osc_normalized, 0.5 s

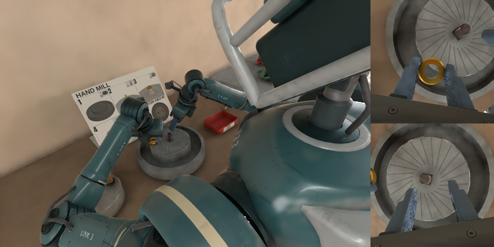R 503 -64 166, 37 21 -91, 48 -88 0, 44. L 494 46 155, 32 -31 -90, -69 -72 0, 34. Base. Camera -28 276 624, 65 -48 -59, -62 -78 -6

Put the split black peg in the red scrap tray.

[-0.031, 0.064, -0.027, 0.000, 0.000, 0.000, 0.20, -0.022, 0.066, -0.003, 0.000, 0.000, 0.000, 1.00, 0.000, 0.000, 0.000]
